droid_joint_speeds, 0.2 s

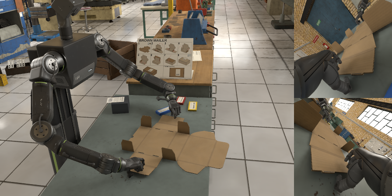R joints 17 41 -38 71 114 -38 -85, 507 -223 11, 21 30 -93, 54 76 37, 29, tips 13 11 90, 13 68 91, 5 37 63, -8 34 56, -18 33 50. L joints 19 40 -27 59 115 -52 -95, 513 294 12, 21 -31 -93, -52 77 -37, 28, tips 13 -12 91, 13 -68 92, 5 -37 62, -8 -33 55, -18 -33 50. Torso joints 829. Base. Camera 1020 -1177 900, -38 82 -43, 92 39 -6

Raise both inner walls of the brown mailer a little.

[0.03, -0.05, -0.06, 0.04, -0.09, 0.08, 0.09, 0.64, 0.000, 0.000, 0.000, 0.000, 0.000, 0.000, 0.000, 0.000, 0.000, 0.000, 0.000, 0.000, 0.000, 0.000, 0.000, -0.02, -0.03, -0.03, 0.09, -0.06, 0.09, 0.08, 0.65, 0.000, 0.000, 0.000, 0.000, 0.000, 0.000, 0.000, 0.000, 0.000, 0.000, 0.000, 0.000, 0.000, 0.000, 0.000, 0.000, 0.000, 0.000, 0.00]
